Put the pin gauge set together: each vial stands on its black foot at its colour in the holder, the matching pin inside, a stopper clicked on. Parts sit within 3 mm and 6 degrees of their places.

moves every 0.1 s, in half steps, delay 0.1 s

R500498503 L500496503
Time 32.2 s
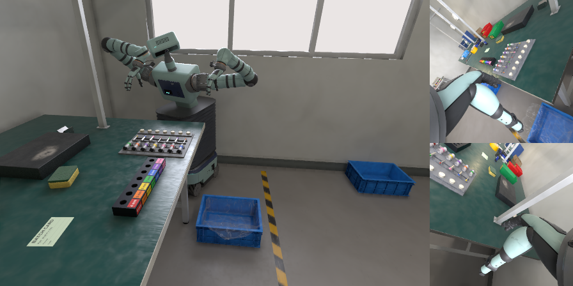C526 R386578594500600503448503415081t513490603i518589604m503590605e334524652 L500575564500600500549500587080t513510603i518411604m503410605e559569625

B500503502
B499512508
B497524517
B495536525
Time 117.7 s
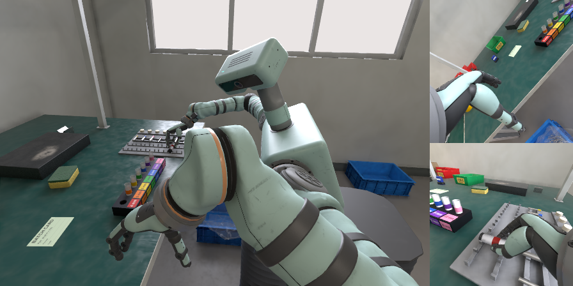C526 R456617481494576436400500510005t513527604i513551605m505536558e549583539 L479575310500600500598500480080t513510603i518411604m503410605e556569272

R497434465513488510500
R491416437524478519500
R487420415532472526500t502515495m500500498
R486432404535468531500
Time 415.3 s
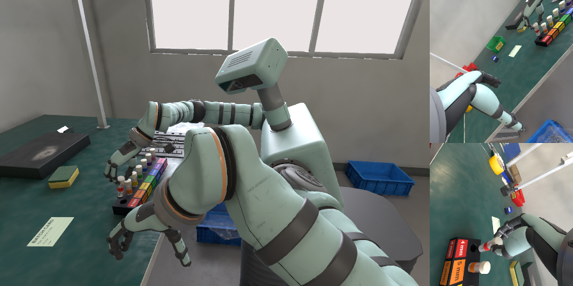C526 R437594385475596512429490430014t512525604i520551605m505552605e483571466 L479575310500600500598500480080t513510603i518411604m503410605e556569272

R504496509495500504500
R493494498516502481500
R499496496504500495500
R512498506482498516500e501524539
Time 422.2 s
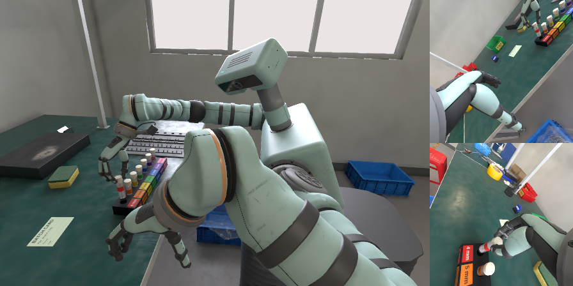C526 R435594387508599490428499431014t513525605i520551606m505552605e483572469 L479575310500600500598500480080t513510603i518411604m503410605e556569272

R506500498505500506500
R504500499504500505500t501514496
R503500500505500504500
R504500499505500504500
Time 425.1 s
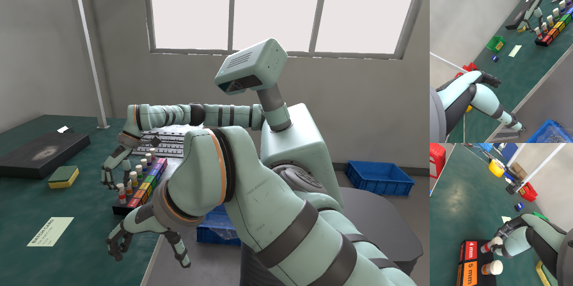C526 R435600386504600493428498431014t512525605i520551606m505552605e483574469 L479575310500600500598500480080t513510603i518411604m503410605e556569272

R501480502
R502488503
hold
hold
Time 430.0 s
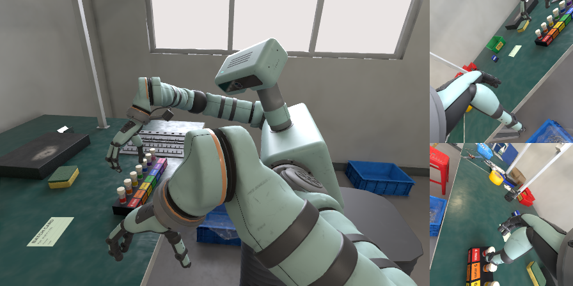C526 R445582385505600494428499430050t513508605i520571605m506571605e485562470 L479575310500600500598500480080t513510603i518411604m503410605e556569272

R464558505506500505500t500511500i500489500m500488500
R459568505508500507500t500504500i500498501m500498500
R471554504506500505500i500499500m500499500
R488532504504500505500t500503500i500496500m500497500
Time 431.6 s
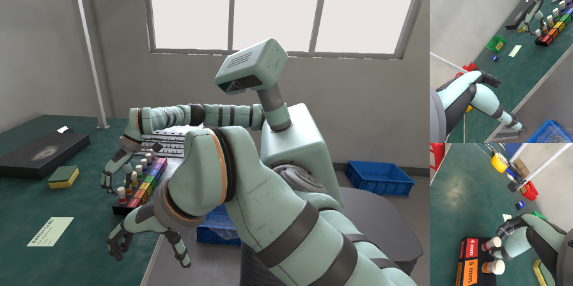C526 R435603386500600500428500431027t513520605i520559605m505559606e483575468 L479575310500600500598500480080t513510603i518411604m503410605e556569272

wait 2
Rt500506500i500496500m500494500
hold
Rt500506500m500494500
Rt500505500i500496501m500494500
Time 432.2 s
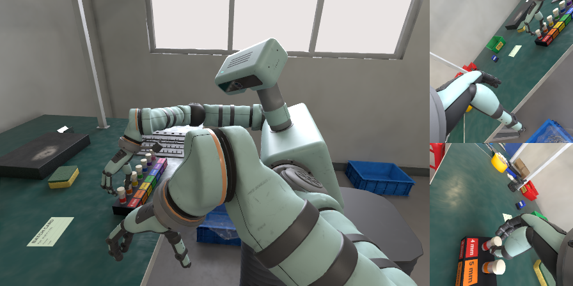C526 R435604386500600500428500431020t513524605i520556605m505555606e483575468 L479575310500600500598500480080t513510603i518411604m503410605e556569272

Rt500500499i500496500m500499499
Ri500495500
Rt500505499i500498499m500497499
Rt501511498i499497499m500494499
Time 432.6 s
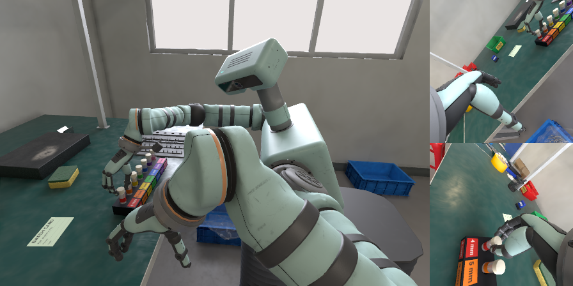C526 R435604386500600500428500431017t513524605i520553606m505553605e483575468 L479575310500600500598500480080t513510603i518411604m503410605e556569272

hold
Rt501511497i499496499m500494498
Rt501511497i499495499
Rm500494497
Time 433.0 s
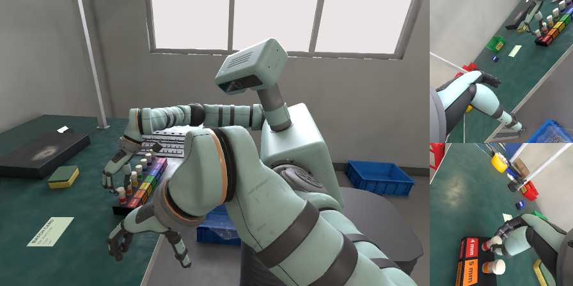C526 R435604386500600500428500431014t513526605i520553606m505552606e483575468 L479575310500600500598500480080t513510603i518411604m503410605e556569272

hold
Rt501511497
R504490502
R504478502t501512496m500494497
R503470500
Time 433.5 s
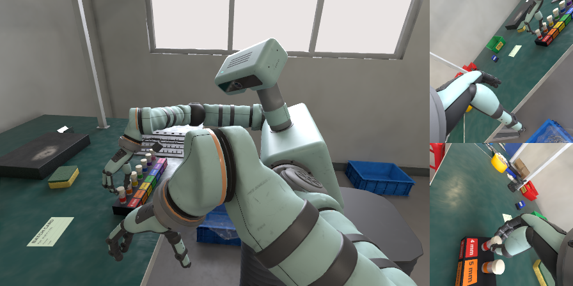C526 R435603386500600500428500431014t513526605i520553606m505552605e483575468 L479575310500600500598500480080t513510603i518411604m503410605e556569272

R503466500
R501468502i499494498
R502474503
R504482502
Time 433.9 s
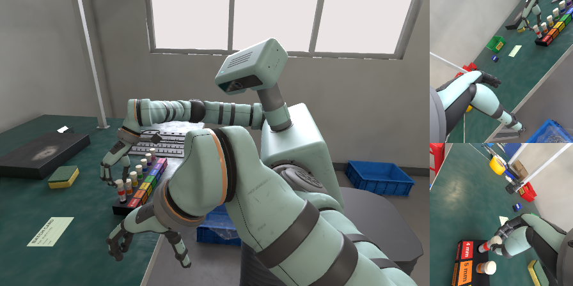C526 R435596386500600500428500431014t513526604i520553606m506552605e483571467 L479575310500600500598500480080t513510603i518411604m503410605e556569272

hold
hold
hold
R502494499505500504500
R502492496510500507500
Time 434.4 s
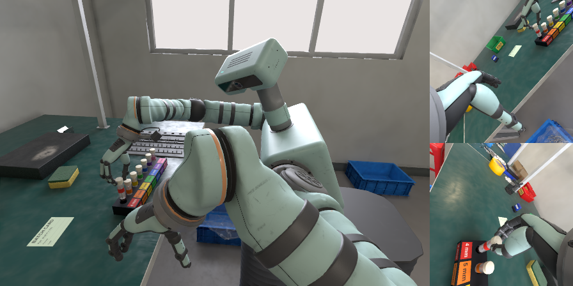C526 R435595386500600500428500431014t513526604i520553606m506552605e483570467 L479575310500600500598500480080t513510603i518411604m503410605e556569272

R507492492516500511500
R510492493518500514500
R509494496517500512500
R508496497510498513500
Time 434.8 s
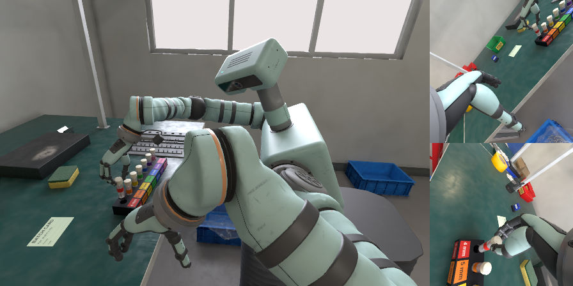C526 R436594385493599511428502431014t513526604i520553606m506552605e484566463 L479575310500600500598500480080t513510603i518411604m503410605e556569272

R511498504493496520500
R512498513480496523500
R505496506495500504500i500495498m499493497
R494496495514504482500t500513496i500494498m499492497
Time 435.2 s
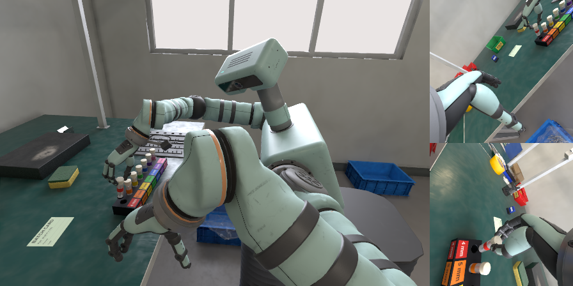C526 R437594385479597508429490430014t513526604i520553606m506552605e484568468 L479575310500600500598500480080t513510603i518411604m503410605e556569272

R500496497502500496500e501490492
R510496507484496515500
R505496506494500502500t501514496
R496496498514502485500
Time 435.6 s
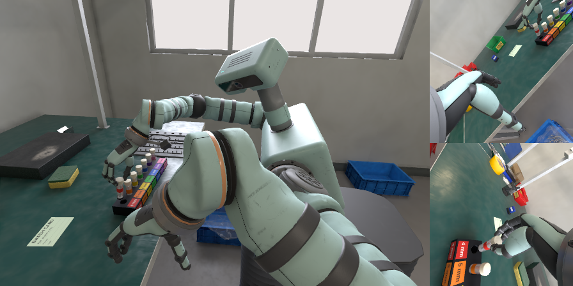C526 R437594385480598507429490430014t513526604i521553605m505551605e484567469 L479575309500600500598500480080t513510603i518411604m503410605e556569272

R500496497503500498500
R509496506485498514500
R505496506496500501500
R496496498512502483500
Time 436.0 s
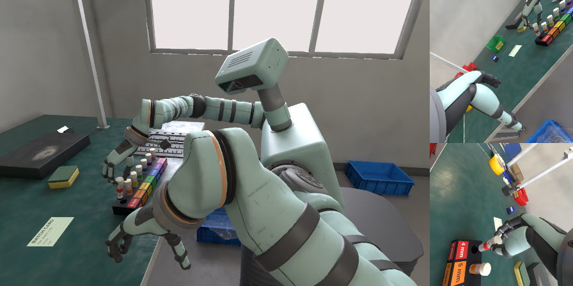C526 R437594386481598506429490430013t513526604i521553605m505551605e484566468 L479575309500600500598500480080t513510603i518411604m503410605e556569272

R500496497502500496500
R509496506486498515500
R503496508497500502500
R493496498514502482500
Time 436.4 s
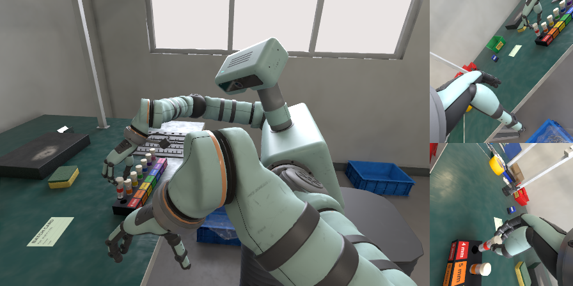C526 R437594385481598506429491430013t513526604i521553605m505551605e484566469 L479575309500600500598500480080t513510603i518411604m503410605e556569272

R496496491515502484500
hold
hold
hold
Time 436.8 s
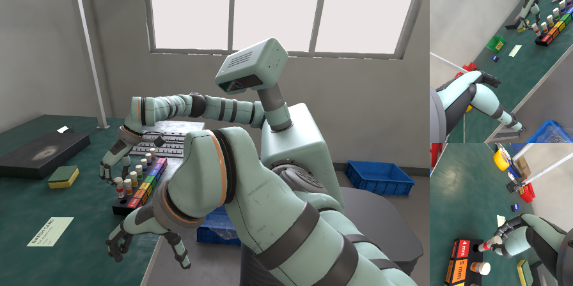C526 R436594384491599514428503431013t513526604i521553605m505551605e484564462 L479575309500600500598500480080t513510603i518411604m503410605e556569272

hold
hold
R510498507489498518500
R518498511483498530500
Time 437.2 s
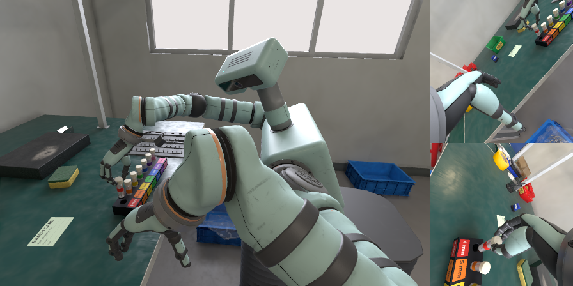C526 R436594385490599514428503431013t513526604i521553605m505551605e484564462 L479575310500600500598500480080t513510603i518411604m503410605e556569272

R509498506498500511500
R496496495515502486500i498494498m500491496
R500496497504500495500
R509496506485498514500
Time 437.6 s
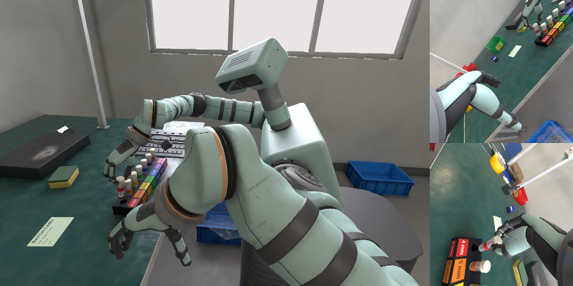C526 R437594385483598513428497431013t513526605i521553605m505551605e484564465 L479575310500600500598500480080t513510603i518411604m503410605e556569272

R503496508495500504500
R494496499514502485500
R500496497502500496500
R512496506484496515500e500516540
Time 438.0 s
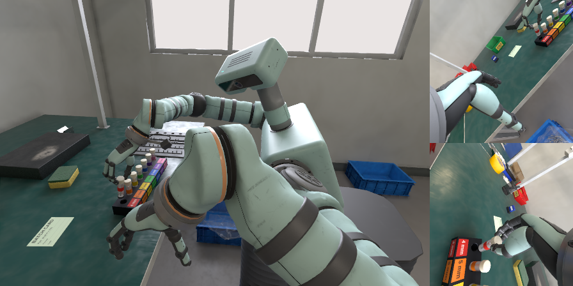C526 R436594386484598512428497431014t513526605i520553605m505551605e484564465 L479575310500600500598500480080t513510603i518411604m503410605e556569272

R511496512484498515500e500514540
hold
hold
hold
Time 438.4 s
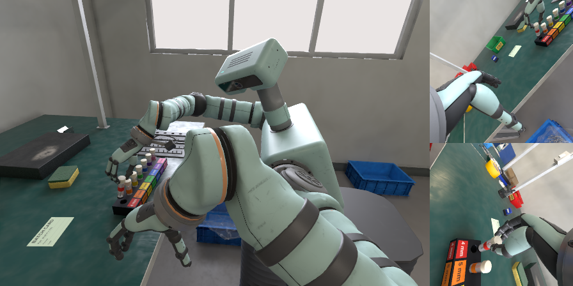C526 R437594386476597504430485430014t513526605i520553605m505551605e484566472 L479575310500600500598500480080t513510603i518411604m503410605e556569272

hold
hold
hold
hold
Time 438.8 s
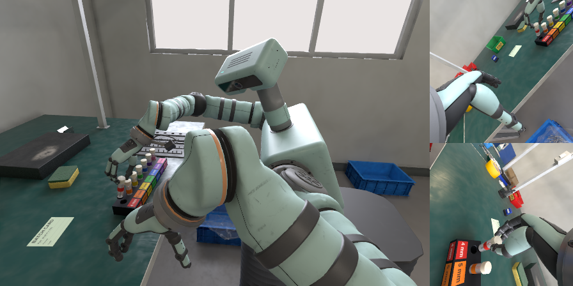C526 R437594386476597504430486430014t513526605i520553605m505551605e484566471 L479575310500600500598500480080t513510603i518411604m503410605e556569272

R504496502501498504500
R506496501503498508500
R507498500502500509500
R506498498505502506500
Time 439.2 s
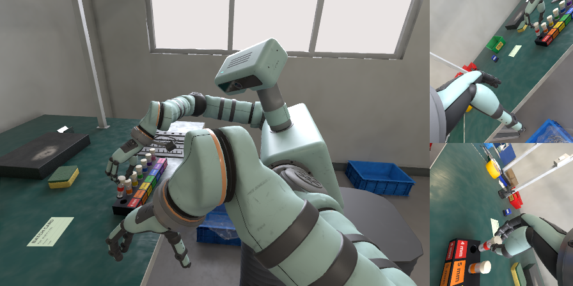C526 R438594386474596505431485430014t513526605i520553605m505551605e484566472 L479575310500600500598500480080t513510603i518411604m503410605e556569272

R495498494519504488500
R490496490526504475500
R502494499504500495500
R513496510480496517500
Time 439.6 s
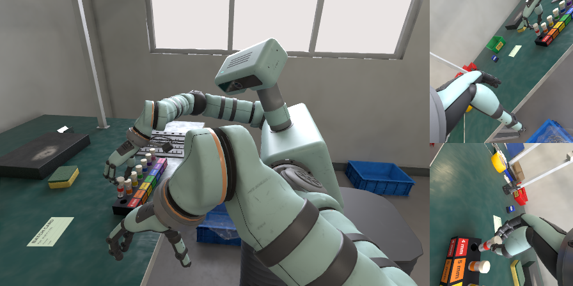C526 R437594385481597517428498430014t513526605i520553605m505551605e484562464 L479575310500600500598500480080t513510603i518411604m503410605e556569272

R503496508495500504500
R494494495517504482500
R501496494502500496500
R513498508480496520500
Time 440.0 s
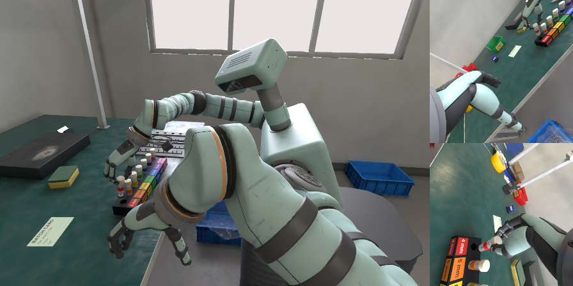C526 R437594385481597516428498430014t513526605i520553605m505551605e484561464 L479575310500600500598500480080t513510603i518411604m503410605e556569272

R512496516480496520500
R507496510490498507500
hold
hold
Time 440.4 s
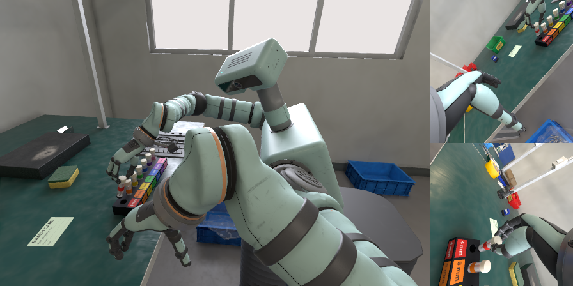C526 R438594386471596505431483430014t513526605i520553605m505551605e484565472 L479575310500600500598500480080t513510603i518411604m503410605e556569272

hold
hold
R502496503
R502496503
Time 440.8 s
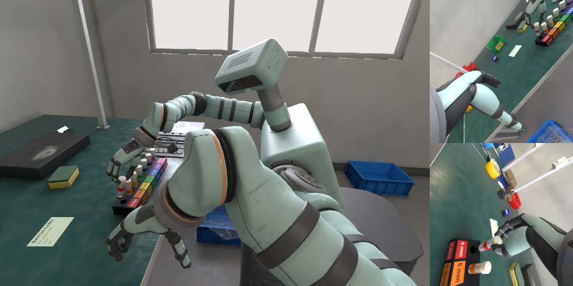C526 R438594386471596505431483430014t513526605i520553605m505551605e484565472 L479575310500600500598500480080t513510603i518411604m503410605e556569272

R502496503
hold
hold
R504496502497500502500
R501496502497500500500
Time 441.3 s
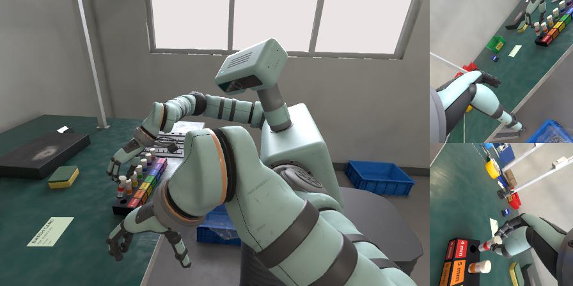C526 R438594386471596505431483430014t513526605i520553605m505551605e484565472 L479575310500600500598500480080t513510603i518411604m503410605e556569272

R494496495514504485500
R489496488525506474500
R500494497504500495500
R514496512478496521500
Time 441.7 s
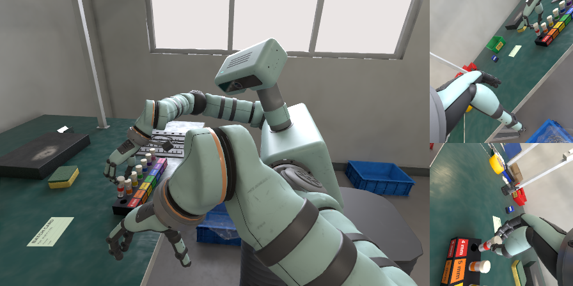C526 R437594385481597514428496431014t513526605i520553605m505551605e484562466 L479575310500600500598500480080t513510603i518411604m503410605e556569272

R512498516477496520500
R506496508490498507500t500514496i499495499m500491495
hold
hold
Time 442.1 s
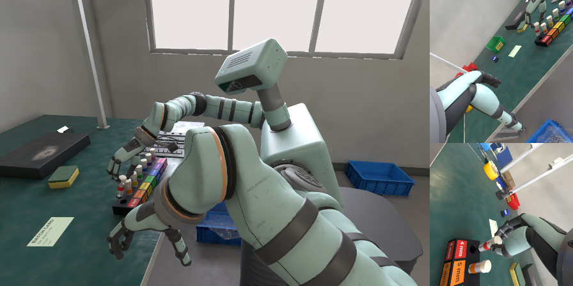C526 R438594387471596502431480430014t513526605i520553605m505551605e485566474 L479575310500600500598500480080t513510603i518411604m503410605e556569272

hold
hold
hold
hold
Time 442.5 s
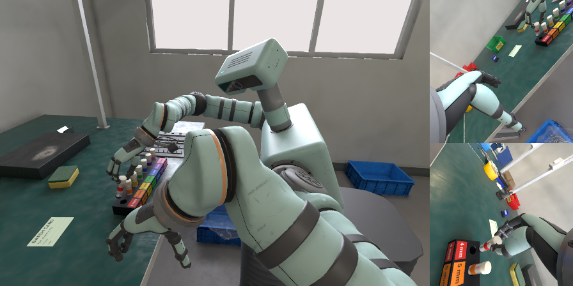C526 R438594386471596502431481430014t513525605i520553605m506551605e485566474 L479575310500600500598500480080t513510603i518411604m503410605e556569272

hold
R503498500500500497500
R501498502500500493500
R497496502495500486500
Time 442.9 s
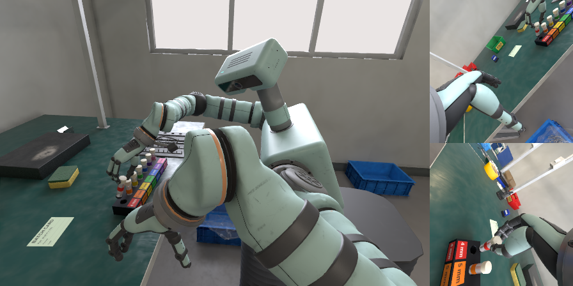C526 R438594386473596502431482430014t513525605i520553605m506551605e484566473 L479575310500600500598500480080t513510603i518411604m503410605e556569272

R495494504494500482500
R491494504495500476500
R491494504494500472500
R491496504493498470500
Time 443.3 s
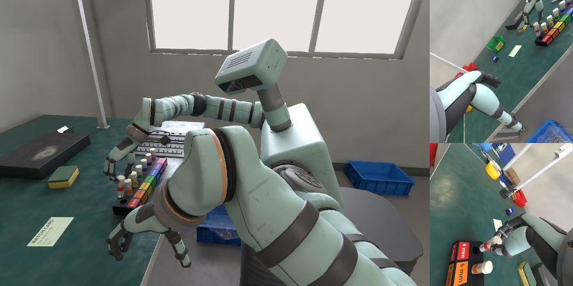C526 R436594387488599498428490431014t513525605i520553605m506551605e484566472 L479575310500600500598500480080t513510603i518411604m503410605e556569272

R489496506492498473500
R489496506493500478500
R492498503494500479500
R497498502496500485500
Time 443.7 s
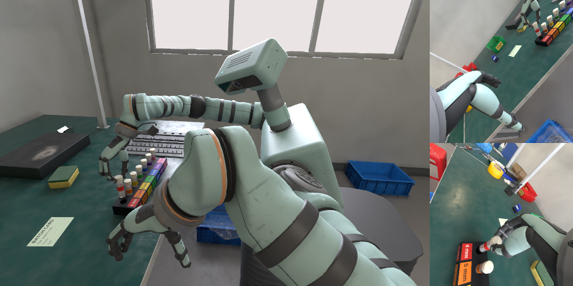C526 R434594387508599493428501430014t513525605i520553605m506551605e484567469 L479575310500600500598500480080t513510603i518411604m503410605e556569272

R498498504498500491500
R498496504495500494500
R499496506489502496500
R500498510485502494500
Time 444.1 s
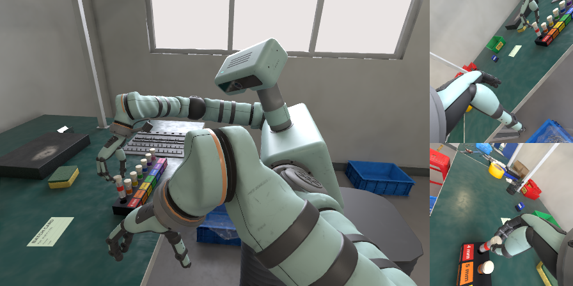C526 R434594387516598489428504430014t513525605i520553605m506551605e484568467 L479575310500600500598500480080t513510603i518411604m503410605e556569272

R500500510481500492500
R499498508482500493500
R498498507491500492500
R492498496511498482500
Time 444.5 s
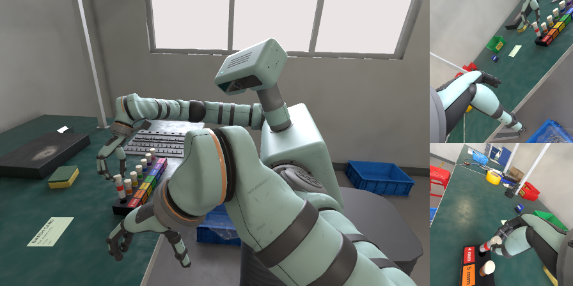C526 R433594389521595478428499431014t513525605i520553605m506551605e484572471 L479575310500600500598500480080t513510603i518411604m503410605e556569272

R490498487524496475500
R502496496506500498500
R514496509483504520500
R507496510496500505500
